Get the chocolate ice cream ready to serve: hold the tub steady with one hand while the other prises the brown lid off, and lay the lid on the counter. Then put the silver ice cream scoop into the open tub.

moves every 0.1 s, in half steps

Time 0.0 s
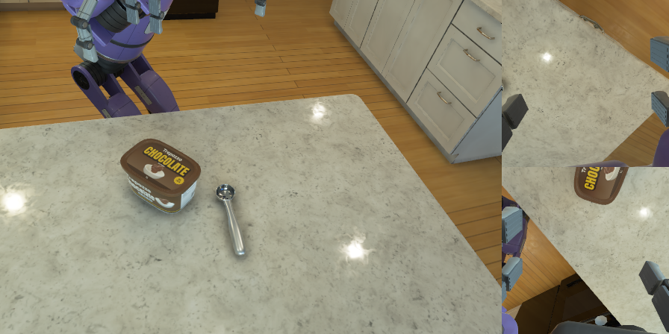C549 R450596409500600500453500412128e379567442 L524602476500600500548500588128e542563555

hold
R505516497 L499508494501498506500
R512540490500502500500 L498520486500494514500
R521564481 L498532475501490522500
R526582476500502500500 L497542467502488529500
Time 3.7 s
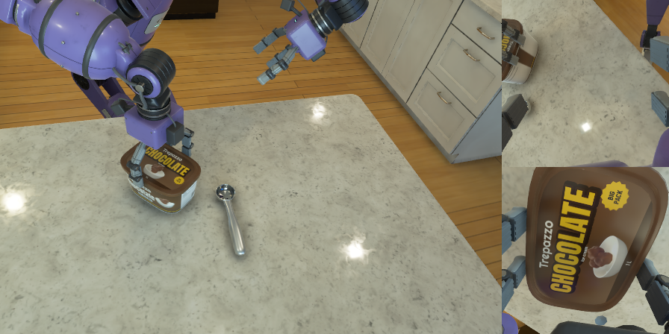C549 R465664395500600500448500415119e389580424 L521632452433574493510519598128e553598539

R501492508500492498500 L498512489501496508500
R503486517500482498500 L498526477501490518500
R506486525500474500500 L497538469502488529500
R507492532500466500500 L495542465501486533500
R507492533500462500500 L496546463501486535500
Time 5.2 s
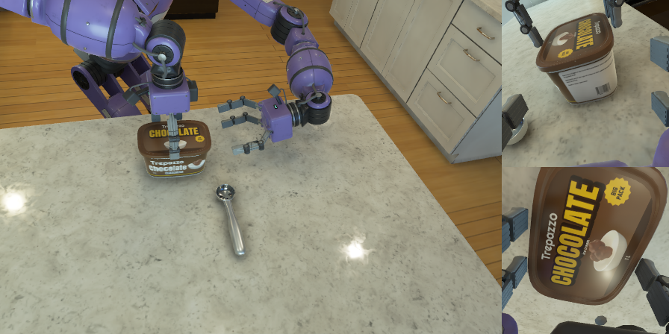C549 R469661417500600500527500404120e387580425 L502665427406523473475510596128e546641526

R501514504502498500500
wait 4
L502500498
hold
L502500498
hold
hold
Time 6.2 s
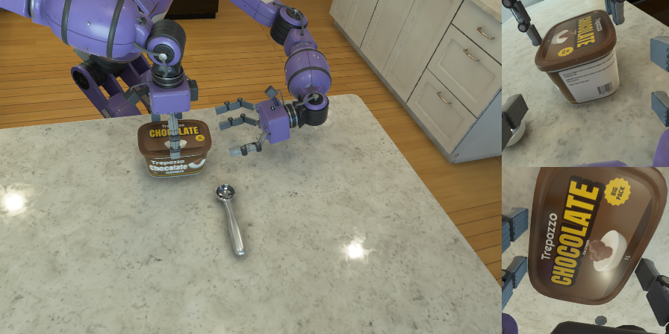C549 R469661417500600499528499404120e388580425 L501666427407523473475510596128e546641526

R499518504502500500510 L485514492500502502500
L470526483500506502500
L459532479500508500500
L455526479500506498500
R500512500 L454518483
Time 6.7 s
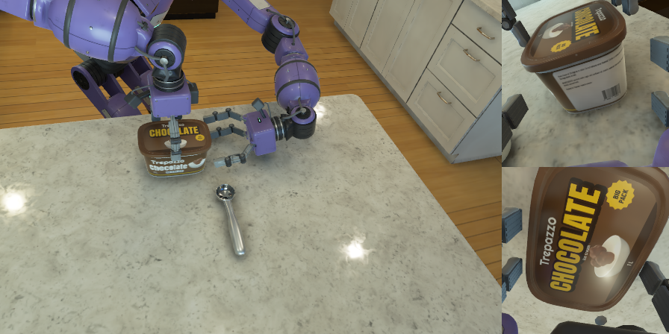C549 R469664418500600500528500404128e388581424 L491672422405523478479510597128e539645519

L455508489500500500500e490500488
R502498498500506500500 L461504492
R507500497500510500500 L467502493
R505502497500508500500 L483502495
L496500499
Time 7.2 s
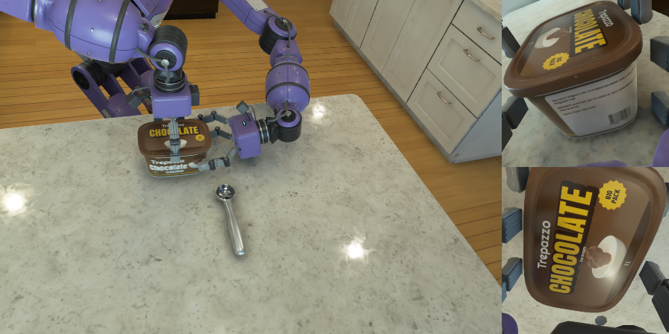C549 R470664417500600500523500403128e389581423 L483673420405522478479510597128e537645517

hold
R500498502500500500476 L500500500500500500460
hold
hold
hold
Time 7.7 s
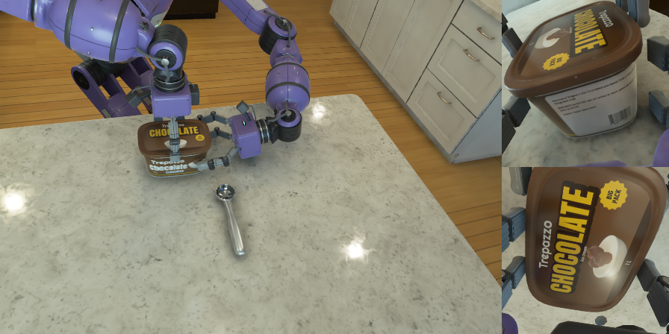C549 R470664417500600500523500403119e389581424 L483673420405522478479510597118e537645517

hold
hold
hold
hold
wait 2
R502498498501500494500
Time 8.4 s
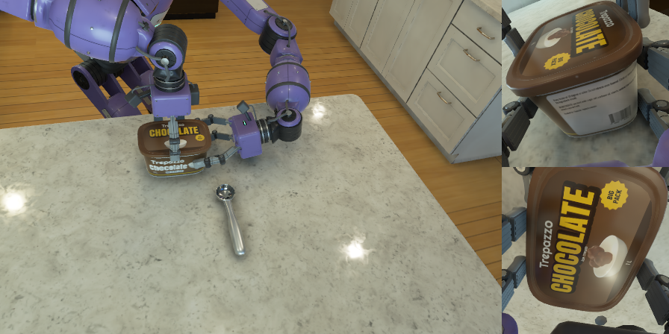C549 R470663418500600500523500403119e388581424 L484673420405522477479510597104e537645517

R502494498502500488500
R502490498502500484500
R502486498503500480500
R502478498503498480500
R498478500502500486500
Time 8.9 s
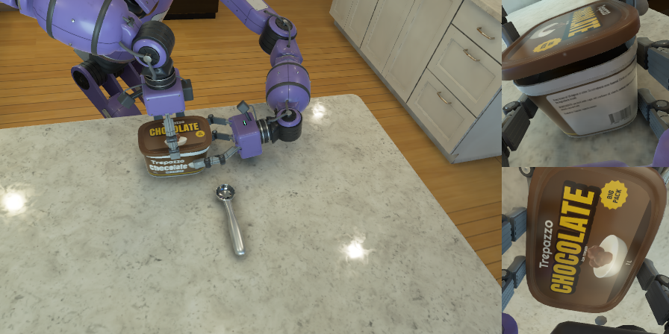C549 R470661417512599503523500403119e383576430 L484673420405522477479511597104e537645517

R498472500
R500470500502500498500
R500480500
R500494500
hold
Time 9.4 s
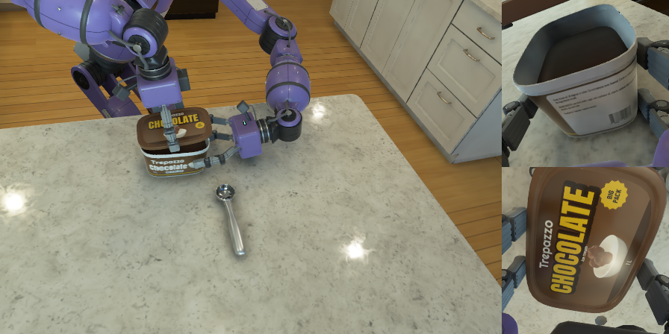C549 R470655417515599504523500403119e380575433 L484673420405522477479511597104e537645517

hold
R494500475500504502500 L498502502500502500524
R490502446499510504500
R488504423499516504500
R488504409499520506500
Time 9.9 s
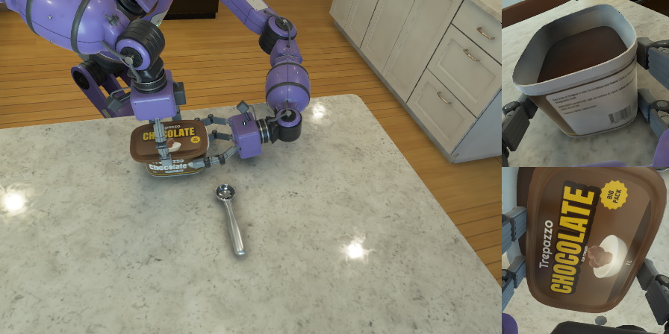C549 R468656404513599503514501401119e382576431 L483673420405522477479511597108e537645517

R485504402499520506500
R485504400497520506500 L506498499
R485504400497520506500 L527496506
R485502400499520506500 L553492512
R485504400499522508500 L576478516
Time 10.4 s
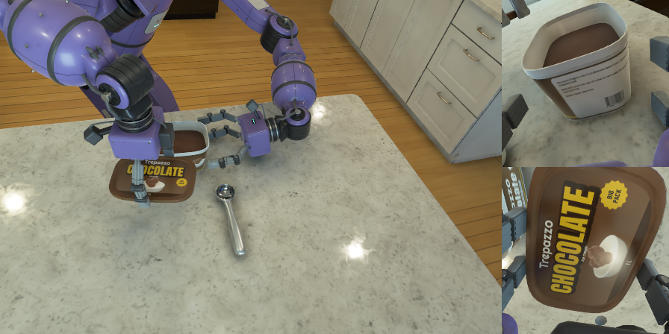C549 R464656377508600502495502400119e388582423 L491672422405522478480511597128e538644518

R485506400497522508500 L584460519500500500500
R487520405497520506500 L583450523500498500500
R489540417497516506500 L575450526502498500500
R493566444497510504500 L559460525500496500500
R496586473496506501500 L539476524500494500500
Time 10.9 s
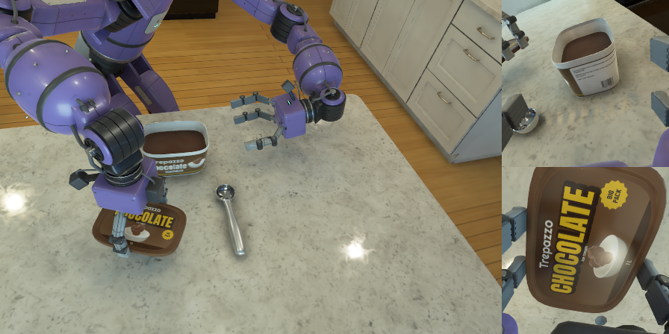C549 R461668356504600501480501402119e397593414 L511660428406523474476510597128e545637524

R499584492 L518490517500494500500
R500572500
R500554500
R502538498500500500510
R500518500
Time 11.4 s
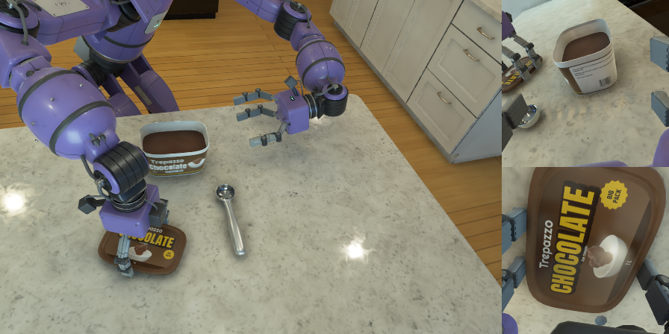C549 R461683356503600499480500402119e399598412 L512659430407523473474510596128e548637528

hold
R500502502 L500500500
R500502500
hold
hold
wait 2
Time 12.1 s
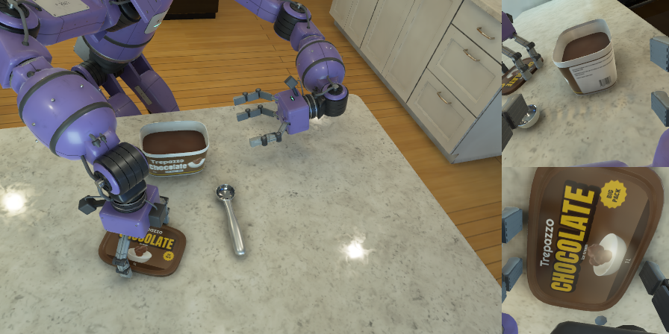C549 R461684356503600499480500402128e399598411 L512659430407523473474510596128e548637528

hold
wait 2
R500474500
R500446500
R500422502
R501412506500498500500
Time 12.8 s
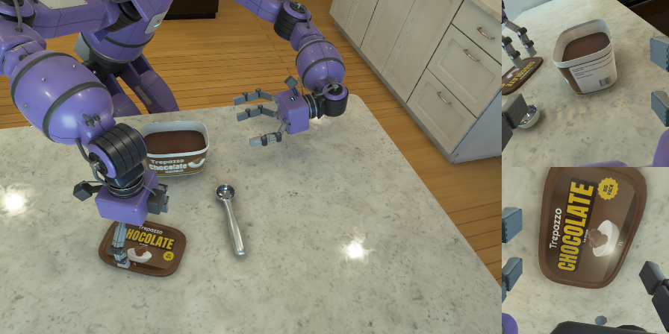C549 R460671356503600499480500402128e398595413 L512659430406523473474510596128e548637528

R505412521500494500500
R508422542502492502500e481480515
R512442567502488502500
R515464585502482502500
R515480596502480502500
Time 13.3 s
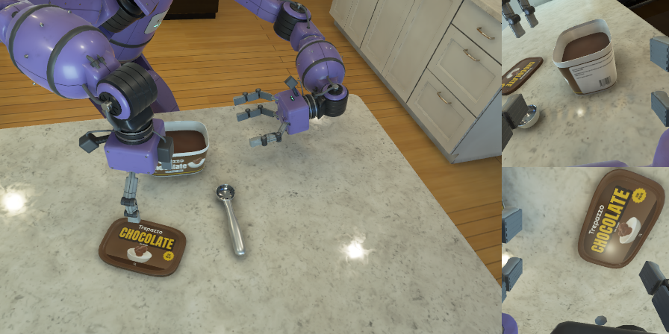C549 R463654373502600499492499400128e392587418 L512659430406523473475510596128e548637528

R517488596502480500500
R519492598502480500500
R519490598502480502500
R519490598502480502500
R517490596504480503500
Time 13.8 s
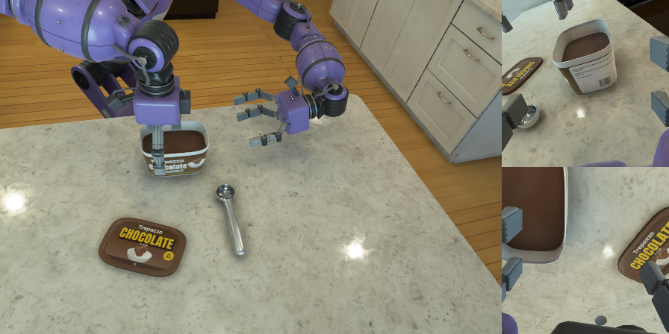C549 R468651399501600499510499401128e388581424 L512659430406523473475510596128e548637528

R516492594504482501500
R517492586502484500500
R514494567502486500500
R509496546504490501500 L500500500
R504500525
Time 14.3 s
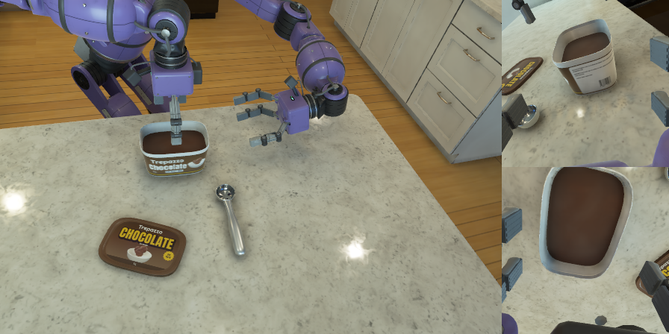C549 R471649417500600500523500403128e387580424 L512659430406523473475510596128e548637528

R503500509502498500500
hold
hold
R500524502
R500548502
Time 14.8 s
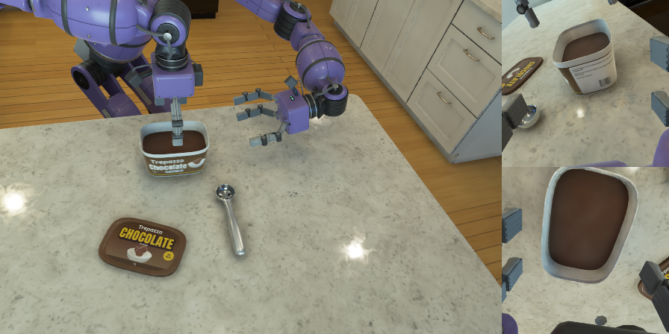C549 R471653418500600500523500403128e388581424 L512659430407523473474510596128e548637528

R498556502
R498556502
R498548502
R500536502
R500518500
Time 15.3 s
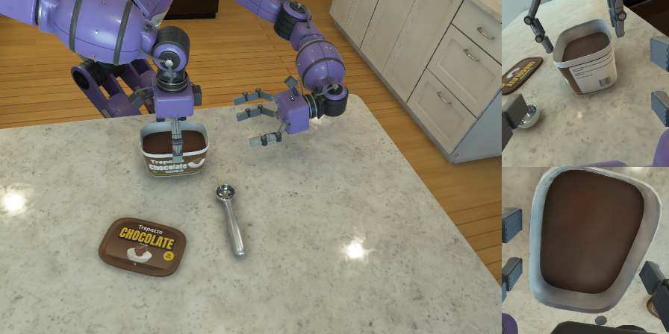C549 R471665418500600500523500403128e390582422 L512659430407523473474510596128e548637528

R500506500
hold
R500500500500500500464
hold
hold
hold
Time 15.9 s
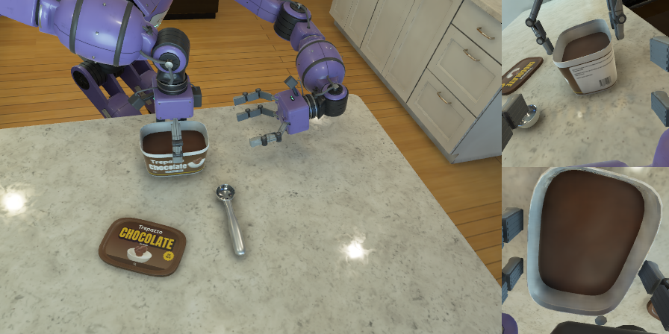C549 R471666418500600500523500403122e390582422 L512659430407523473474510596128e548637528

hold
hold
hold
hold
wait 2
R497492491500508500500
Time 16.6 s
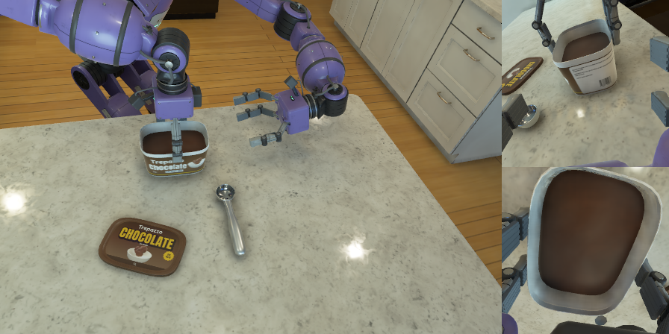C549 R471666418500600500523500403110e390582422 L512659430407523473474510596128e548637528

R497486481500518500500
R495486469500526500500e493496505
R494488463498532500500e493500503
R492492460498536500500
R492494460500536500500
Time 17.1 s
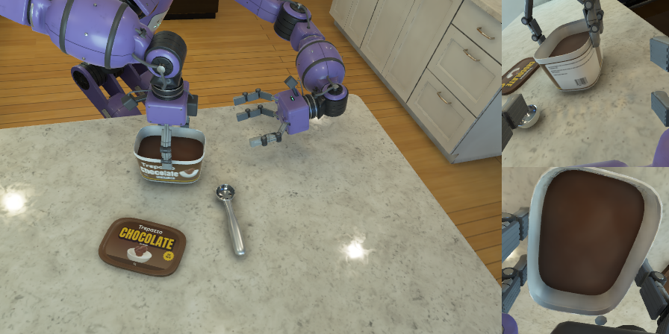C549 R470664410500600500497500400110e389582423 L512659430407523473474510596128e548637528

R492496462500534500500
R493498467498532500500
R494504475498524500500
R496512485500514500518
R499510494500506500500
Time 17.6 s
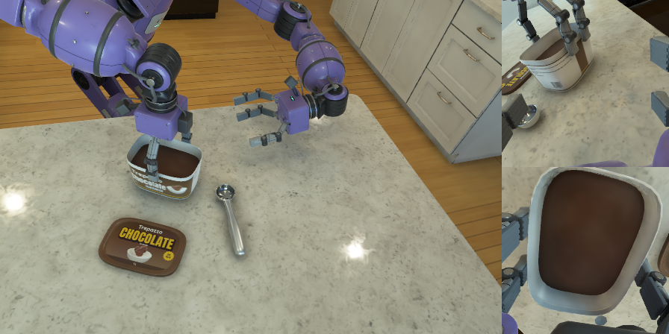C549 R468665402500600500472500404110e389581423 L512659430407523473474510596128e548637528

hold
hold
hold
hold
hold
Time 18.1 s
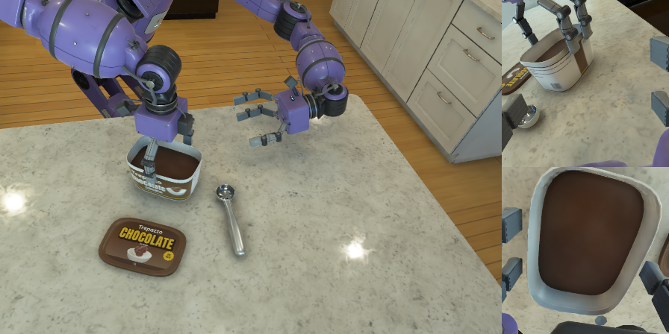C549 R468665402500600500471500404128e389581423 L512659430407523473474510596128e548637528

hold
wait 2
R500474500
R500446498500500500460
R509428493500506500460
R518428487500514500460
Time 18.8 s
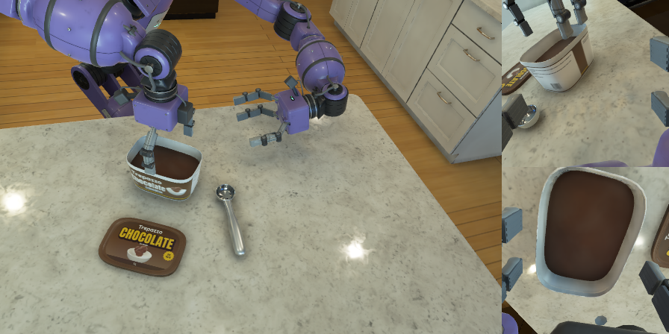C549 R469655401500600500470500405128e388580424 L512659430407523473474510596128e548637528

R535454471500524500500
R547486461502530500500
R554504456502534502460
R554506454500534502460
R552506456498534500460
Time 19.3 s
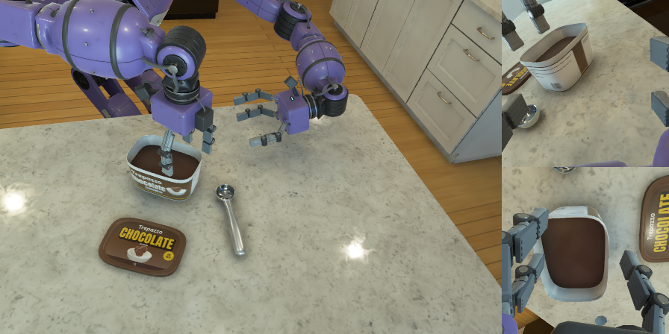C549 R481649391500600501445501417088e400594413 L512660430407523473474510596128e548637528

R551506457498534500460
R553504458498534500460
R554506456498534500465e567554476
R554506456498536500500e570542483
R554506456498534500500e573538487
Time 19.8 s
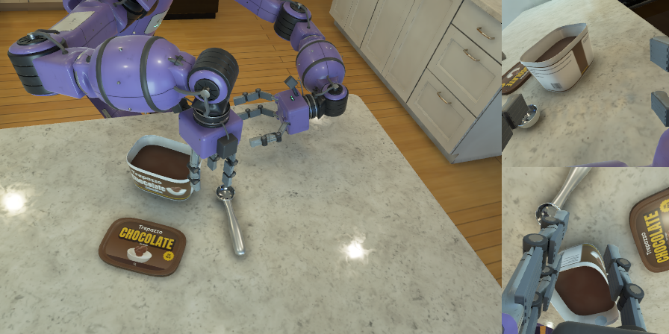C549 R495650379500600501420501440047e417611405 L512659430407523473474510596128e548637528

R553508458498534502500e576534492
R554512456498534500500e574524495
R551524457498532500500 L500500500
R547534461498530500500
R537534469498524500500
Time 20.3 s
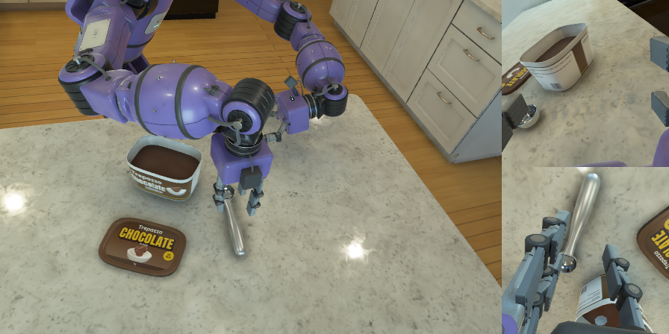C549 R509655367500600501406500467046e437618404 L512659430407523473474510596128e548637528

R526528478496516499500
R512516488496508499500
hold
hold
hold
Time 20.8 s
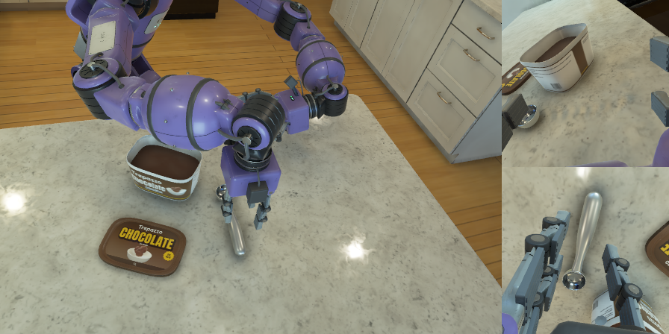C549 R512659365500600500403500474046e441620404 L512659430407523473474510596128e548637528

R498522500
R498544500
R498554498
R498552498
R500550500
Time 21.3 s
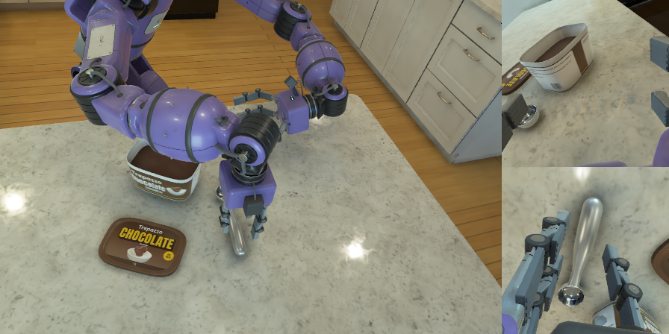C549 R512670364500600500403500474046e439624404 L512660430407523473474510596128e548637528

R500544500
R500538500
R500532500
R500518500
hold
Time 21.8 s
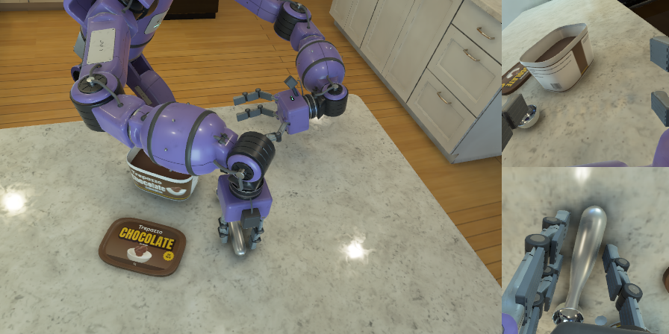C549 R512679364500600500403500474046e438628404 L512660430407523473474510596128e548637528

hold
R500500500500500500467
hold
hold
hold
hold
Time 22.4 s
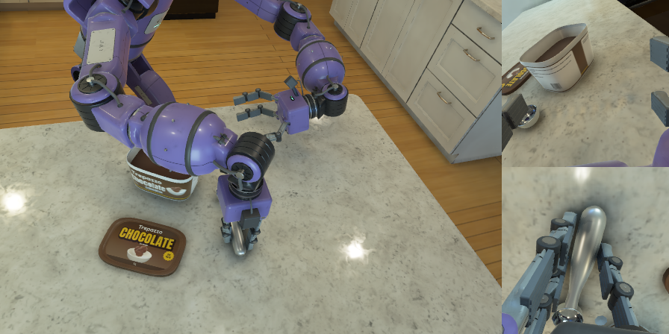C549 R512679364500600500403500474026e438628404 L512659430407523473474510596128e548637528

hold
hold
hold
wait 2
R500472502
R497442504498498500500
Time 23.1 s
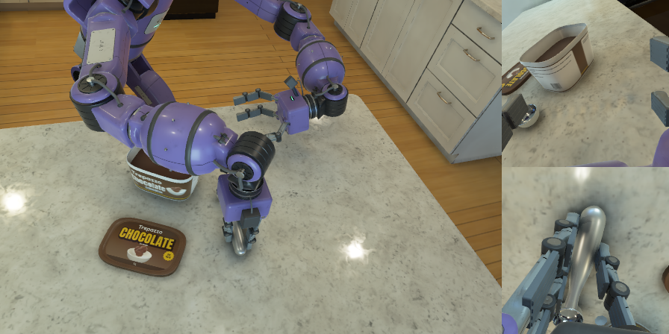C549 R512677364500600500403500474025e438627404 L512660430406523473474510596128e548637528

R493416507497492495500e484462498
R490404513495486493500e478454497
R486398514493484493500
R483402518493482493500
R480410523491476491500
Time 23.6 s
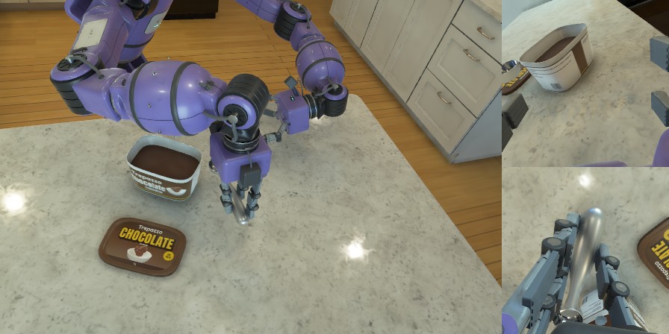C549 R509652368506600494408504462025e431616403 L512660430406523473474510596128e548637528

R473422528488472488500
R469444531488472486500
R466464533488470486500
R468482535488470486500
R468490537488470486500
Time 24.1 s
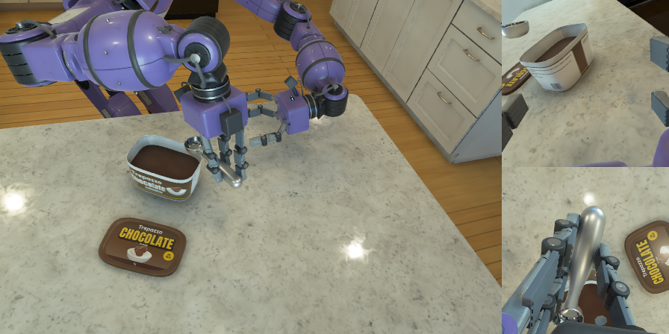C549 R500638376522596484422507438025e409604407 L512660430406523473475510596128e548637528

R467490539488468488500
R467490541488468488500e420392570
R465492539488470486500e428408574
R464492537488470486500e432430572
R464492535490470486500
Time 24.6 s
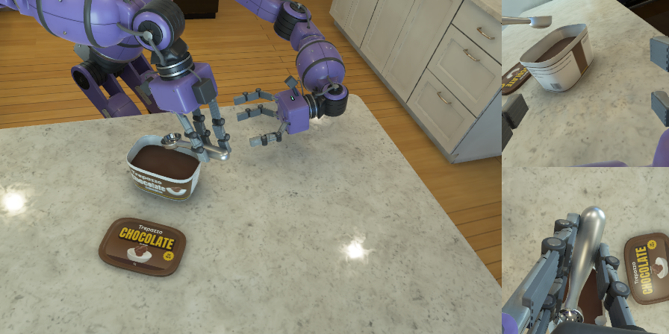C549 R491636387538590481445506417025e387578426 L512659430406523473475510596128e548637528

R466492535488470486500
R466492535488472486500
R468492533490474488500
R476494527491478493500
R485496518495486495500
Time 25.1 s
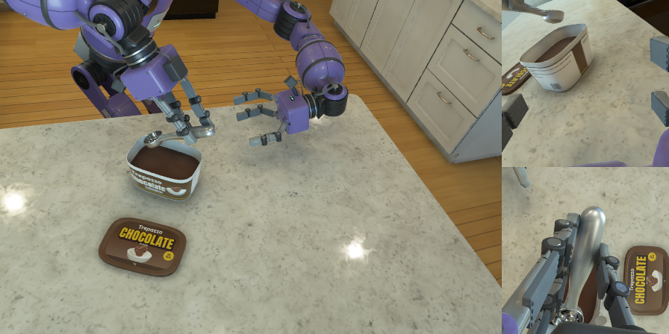C549 R483634397553583483468501405025e373575440 L512659430406523473474510596128e548637528

R493498507498494498500
R498500502
L500500500
hold
R500504500
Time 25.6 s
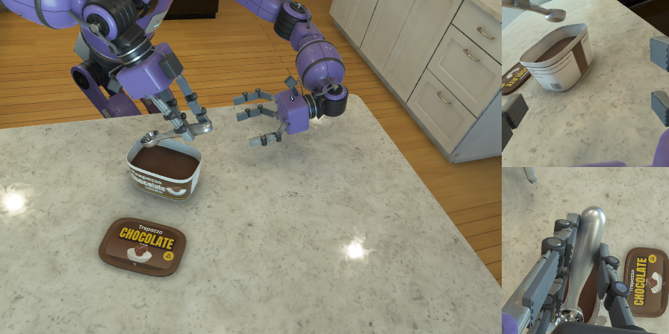C549 R482634398555582483471500404025e371575441 L512659430406523473474510596128e548637528

R498522502
R496544501500498500500
R494558501
R494562501
R493562503
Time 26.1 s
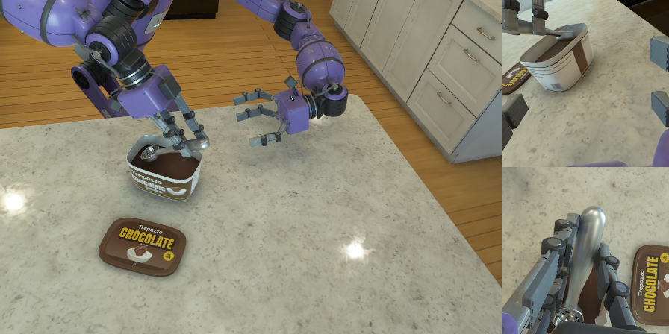C549 R481648398555582484472500404025e371575440 L512659430407523473474510596128e548637528

R493558503
R494546501
R496536501
R496528501
R498524502500500500523
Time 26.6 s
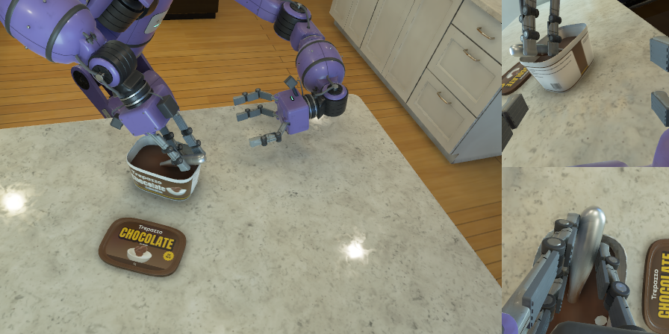C549 R480659398555582484471500404025e374575438 L512659430407523473474510596128e548637528

R498514502
hold
hold
hold
hold
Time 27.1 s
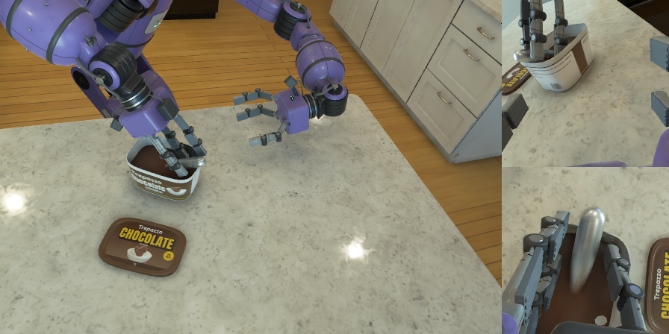C549 R479660399555582484472500404049e374575438 L512659430407523473474510596128e548637528

hold
hold
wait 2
R485478504
R470454507500500500540
R466442511500500500540
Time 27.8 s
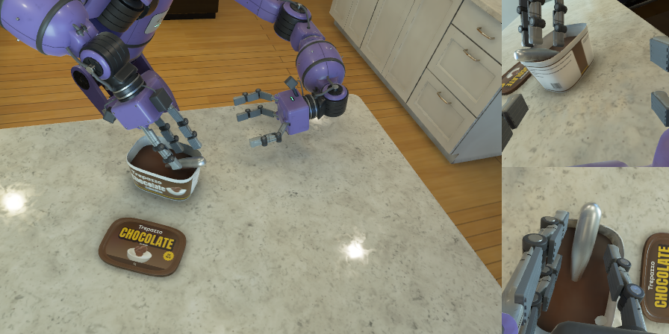C549 R475653399555582484471500404049e370575442 L512659430406523473474510596128e548637528

R470444511500500500540
R474446508500500502540e456534523
R477444506500500502540e447578502
R475438506500500500540e451600488
R475436506502500500534e468590483
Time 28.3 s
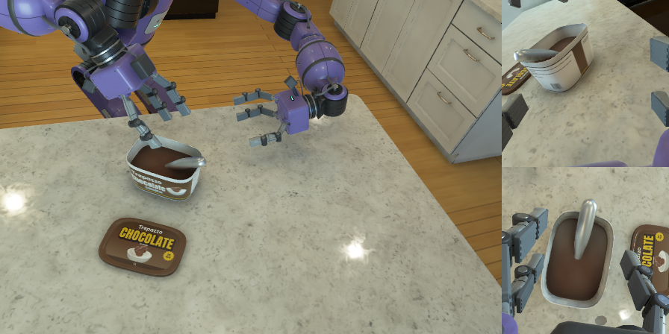C549 R468637402555582483471500404089e358588447 L512659430407523473474510596128e548637528

R479442505e484562485
R487454504e494536489
R493474503500500500500e497520493
R498492500
hold
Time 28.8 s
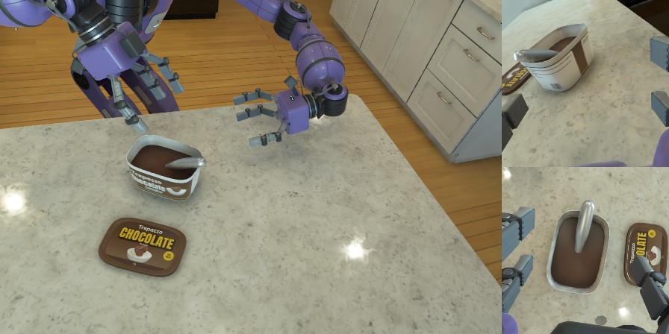C549 R465629403555582484471500404110e355598445 L512659430407523473474510596128e548637528

R500500500
hold
hold
hold
hold
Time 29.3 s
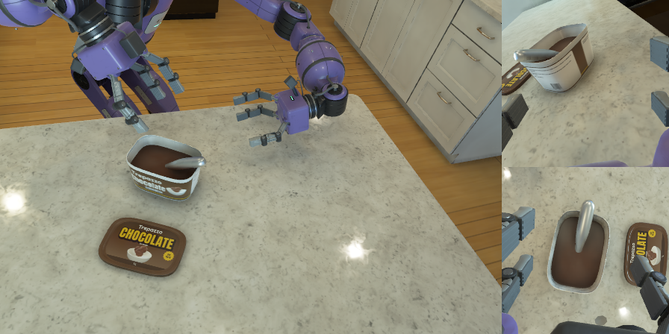C549 R465629403555582484471500404110e355598445 L512659430407523473474510596128e548637528

hold
hold
hold
hold
hold
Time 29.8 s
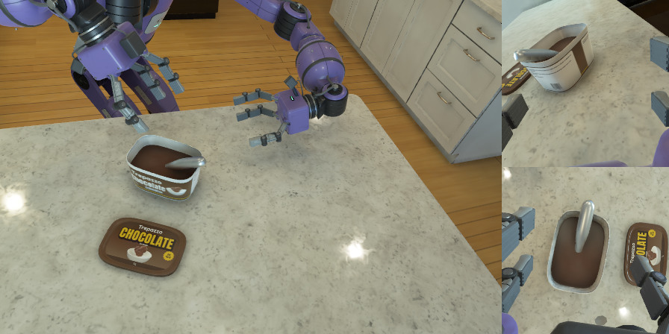C549 R465629403555582484471500404110e355598445 L512659430406523473474510596128e548637528

done
